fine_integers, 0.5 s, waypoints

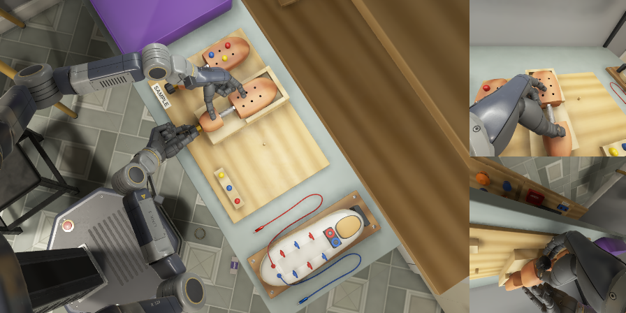R 486 93 63, 99 -4 -15, -10 57 -82, 30, tips 16 24 124, 24 71 125, 6 68 125, -10 43 56, -22 42 51. L 610 94 100, -3 -66 -75, -100 -4 8, 61, tips 19 5 124, 15 -97 125, 6 -44 74, -10 -40 66, -21 -39 60. Base. Camera 421 -196 1329, 10 13 -99, 83 -56 1
48558,9264,6310,-8016,15890,-7396,3014,1572,2411,12445,2351,7061,12534,556,6790,12501,-1013,4253,5590,-2202,4220,5085,61000,9449,10047,18423,-17142,6172,6088,1921,539,12431,1489,-9710,12507,607,-4388,7397,-987,-4024,6609,-2148,-3892,5983,0,0,0

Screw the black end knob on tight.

48729,9290,6075,-15450,11870,-13570,3534,1576,2151,12444,2362,7216,12532,555,7222,12502,-1013,4053,5890,-2202,4120,5185,60995,9552,8253,18502,-17522,6190,4562,-688,-1523,12191,1391,-9705,12608,609,-4389,7407,-995,-4044,6609,-2105,-3905,5981,-1,-12,2
